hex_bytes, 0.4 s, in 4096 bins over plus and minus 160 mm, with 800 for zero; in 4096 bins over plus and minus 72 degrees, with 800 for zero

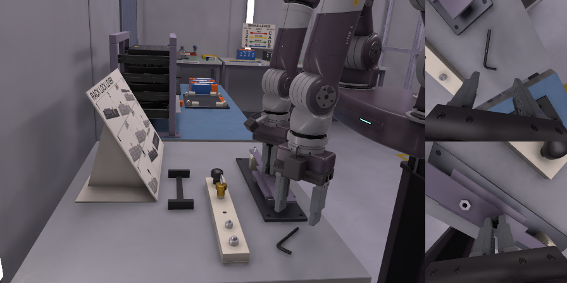R 167 353 875, 1 100 0, -78 0 62, 12. L 174 327 603, 0 100 0, 77 0 -64, 60. Base. Camera 419, 1 31 95, 100 -5 0

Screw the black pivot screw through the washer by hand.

800800800800800800BE88008008008008008005CE800800800
